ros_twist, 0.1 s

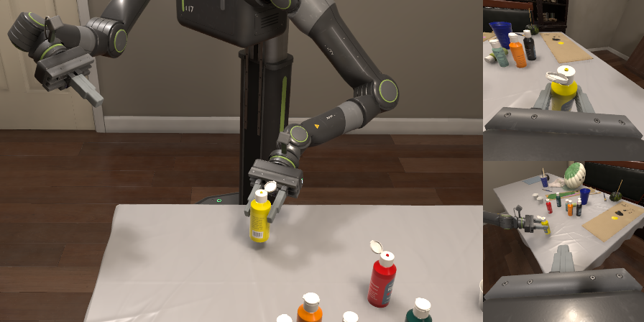R 609 175 1069, -15 85 -50, 98 17 0, 0. L 440 484 855, 88 32 -34, 34 -94 0, 41. Camera 1137 1095 1575, -61 -58 -54, -70 72 1

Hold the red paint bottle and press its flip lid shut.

right_twist: {linear: {x: 0.000, y: 0.000, z: 0.000}, angular: {x: 0.00, y: 0.00, z: 0.00}}
right_gripper: {position: 0.000}
left_twist: {linear: {x: 0.003, y: 0.001, z: -0.080}, angular: {x: 0.00, y: 0.00, z: 0.00}}
left_gripper: {position: 0.032}
